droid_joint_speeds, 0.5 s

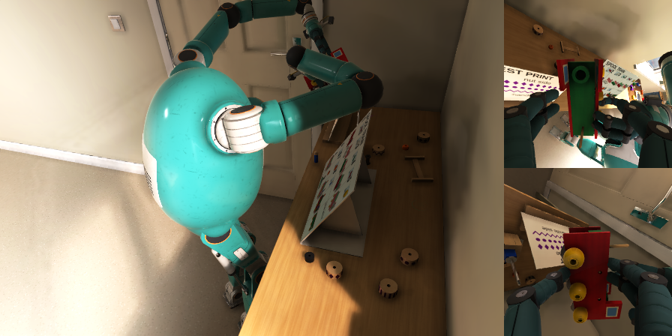R joints 100 35 -72 114 -135 71 -145, 487 118 313, 65 44 -61, 3 79 61, 50, tips 0 -33 145, 12 34 146, -12 33 147. L joints 104 67 -89 70 -23 74 -114, 548 164 361, -6 -78 -62, -60 -47 65, 84, tips 0 51 146, 12 -50 147, -12 -50 147. Torso joints 476. Base. Camera -230 -944 907, 27 73 -62, 90 -43 -11

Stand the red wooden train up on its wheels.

[0.00, 0.00, 0.00, 0.00, 0.00, 0.00, 0.00, 0.72, 0.000, 0.000, 0.000, 0.000, 0.000, 0.000, 0.000, 0.000, 0.000, -0.02, -0.02, 0.01, 0.02, 0.00, -0.05, 0.01, 0.34, 0.000, 0.000, 0.000, 0.000, 0.000, 0.000, 0.000, 0.000, 0.000, 0.000, 0.000, 0.000, 0.000]
